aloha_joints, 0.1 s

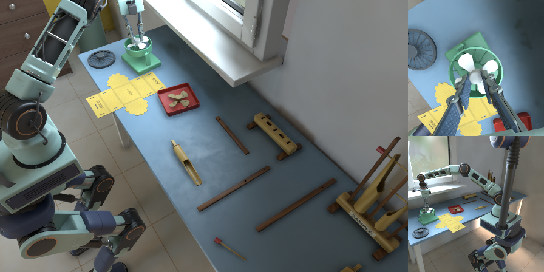R joints -18 58 35 56 -31 74 -25, 573 364 860, 1 0 -100, 96 -28 1, 25. Torso joints 263. Base. Camera 66 -737 1632, 39 49 -78, 78 -62 0
[-0.320, 1.007, 0.612, 0.973, -0.537, 1.289, -0.445, 0.18, 0.263, 0.000, 0.000, 0.000]

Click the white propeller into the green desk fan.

[-0.319, 1.014, 0.609, 0.986, -0.539, 1.270, -0.441, 0.00, 0.264, 0.000, 0.000, 0.000]
